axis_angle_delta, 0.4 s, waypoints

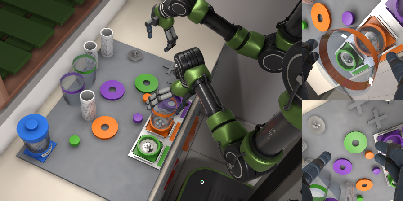R 523 -222 1019, 0 0 -100, -96 29 0, 72, tips 0 -45 145, 12 44 146, -12 44 147. L 399 -3 937, 40 31 -87, -69 -52 -50, 113, tips 0 66 146, 12 -64 147, -12 -65 147. Base. Camera 233 692 1918, 18 -57 -80, -91 -41 9

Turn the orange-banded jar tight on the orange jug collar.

right position: 0.0 0.0 0.0; gripper: 7.3; thumb: 0.0 -0.1 0.0; index: 0.0 0.1 0.0; middle: 0.0 0.1 0.0
left position: 0.1 0.2 0.0; rotation: -0.15 0.19 0.97 1.4; gripper: 10.6; thumb: 0.0 -0.4 0.0; index: 0.0 0.4 0.0; middle: 0.0 0.4 0.0
base: 0.0 0.1 0.0
